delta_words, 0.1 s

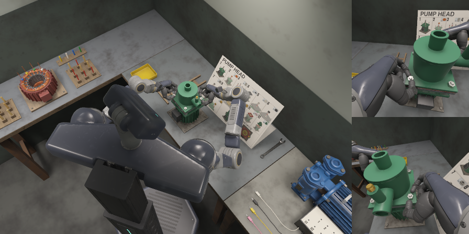R 85 1295 885, -67 72 -18, -26 0 96, 11, tips 17 28 106, 18 64 107, 6 45 63, -10 43 56, -22 42 51. L -48 1295 908, 50 82 -27, -49 1 -87, 2, tips 20 -36 107, 18 -60 108, 7 -45 63, -10 -43 56, -22 -42 51. Base. Camera 1466, -3 86 52, 100 3 0

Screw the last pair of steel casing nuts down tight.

R down 2 ccw 6 open 2t499498501i500501501m500500500r500499499l500500500 L right 2 down 2 near 2 tipnear 1 cw 1 close 2t500475480i505523483m500500501r500500500l500500500 B500500500
